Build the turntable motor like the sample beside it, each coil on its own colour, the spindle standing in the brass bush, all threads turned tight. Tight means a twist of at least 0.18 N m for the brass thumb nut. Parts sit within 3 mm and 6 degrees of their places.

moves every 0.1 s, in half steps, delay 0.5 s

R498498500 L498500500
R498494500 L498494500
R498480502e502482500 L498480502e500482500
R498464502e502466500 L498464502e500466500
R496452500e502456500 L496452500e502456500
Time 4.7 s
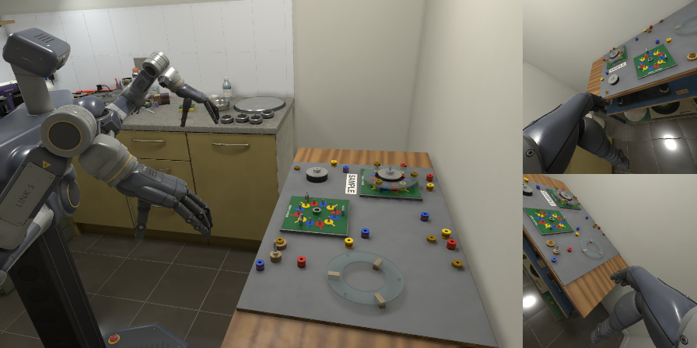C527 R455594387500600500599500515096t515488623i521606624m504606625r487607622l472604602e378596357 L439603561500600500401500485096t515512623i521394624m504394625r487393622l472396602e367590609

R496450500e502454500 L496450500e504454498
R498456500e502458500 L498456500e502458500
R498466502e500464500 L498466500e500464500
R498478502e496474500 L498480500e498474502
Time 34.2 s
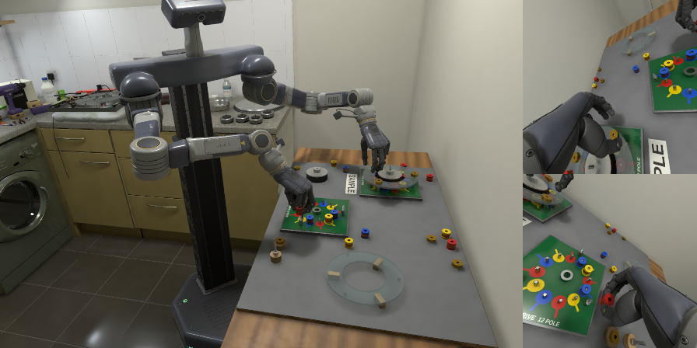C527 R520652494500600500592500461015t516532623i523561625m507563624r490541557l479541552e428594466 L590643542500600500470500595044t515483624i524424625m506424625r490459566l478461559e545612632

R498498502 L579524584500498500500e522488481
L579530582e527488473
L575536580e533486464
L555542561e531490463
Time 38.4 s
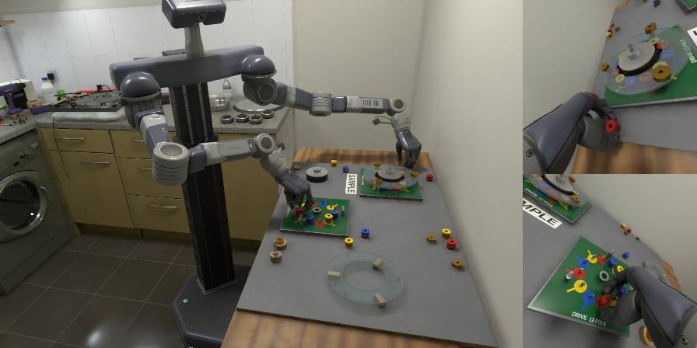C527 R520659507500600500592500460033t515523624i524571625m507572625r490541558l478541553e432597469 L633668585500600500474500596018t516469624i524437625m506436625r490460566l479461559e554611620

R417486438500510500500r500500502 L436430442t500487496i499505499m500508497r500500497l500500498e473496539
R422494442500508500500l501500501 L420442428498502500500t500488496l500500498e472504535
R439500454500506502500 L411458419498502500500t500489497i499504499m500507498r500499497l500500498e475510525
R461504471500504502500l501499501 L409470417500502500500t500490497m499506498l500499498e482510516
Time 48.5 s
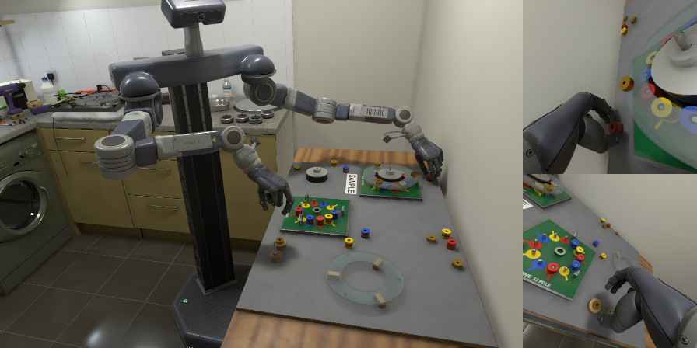C527 R507645477500600491596497472044t515517624i524576626m507576625r490540566l479539559e408588461 L649668559530595497473512595020t515471624i524435625m506435625r490460566l479461559e556615610

R595534481489460491500 L490474499500506500500t500493498i499504499r500500497l501500498
R585536482489464491500 L479450493500510500500t501492498m499504498l500500498
R562532487491474493500 L456428481500520500500t501490497i499505499m499506498r500500497l500500498
R537526492495484495500 L431418468500532500500l500500498e494480532
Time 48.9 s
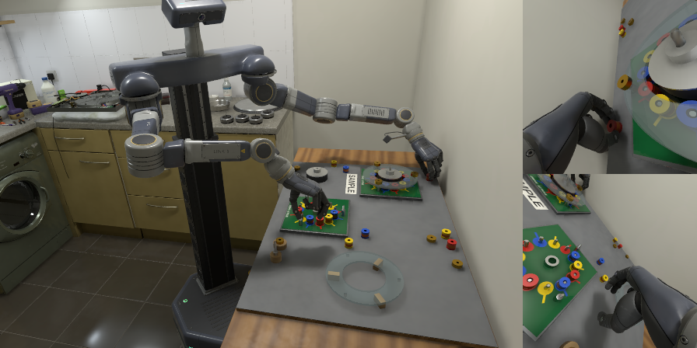C527 R531650472508598482600493505044t515517624i524576626m507576625r490540566l479539559e425592465 L648668559530595496476512596017t515469624i523436625m506437625r490460563l479461557e556615610

R514514498498492496500 L409428457500542500500t501489497i500506498r500499497l500499498e495484528
L395444451500550500500t501488497i499507498l500499498e494494517
L392458445500554500500t501486496m500506498e498500504
R498498500498500500500 L390470444500556502500t501485496i499507498m500507498r500499499l500499499e500502496
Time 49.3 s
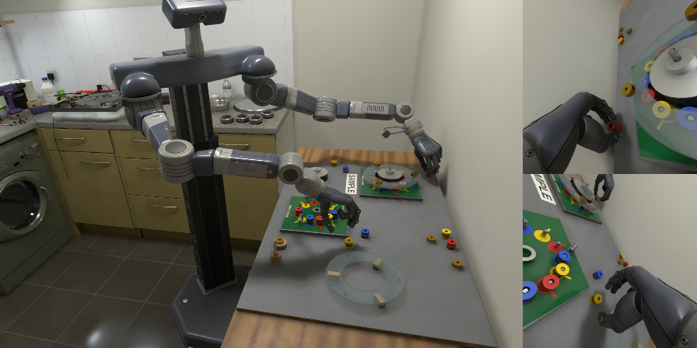C527 R551658468518596478595490531044t515517624i524576626m507576625r490540566l479539559e440601474 L644659557529595493485512598017t515469624i523437625m506437625r490460560l479460554e556613614

L388480442500556502500i499508498e503504488
L386488442500558502500m500508497r500499499e506506483
L384494442500558502500e509508475
L384502440500558502500t500488496i499507498m500506497r499499499e512508469
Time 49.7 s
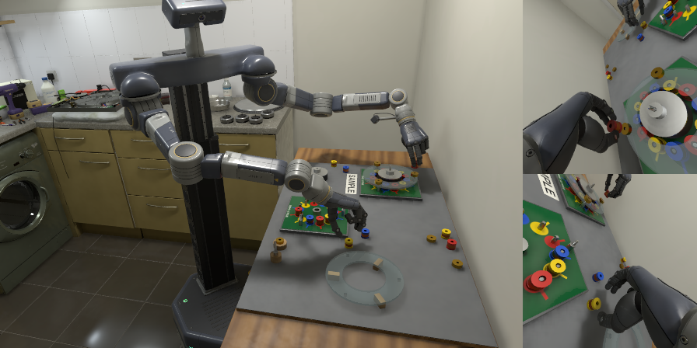C527 R553659468520595478593488534044t515517624i524576626m507576625r490540566l479539559e443603476 L623646546526595484520511597016t516469624i523437625m506438625r490459557l478459552e554612619

L386508440498558502500t500490497i499505498m500505498e513510461
L388514442500556502500t500492498i499505499m500504499e513510455
L390520442500556500500i499504499e514510449
L392528443500554500500t499495498i500503499m501502499r500499500e513514441
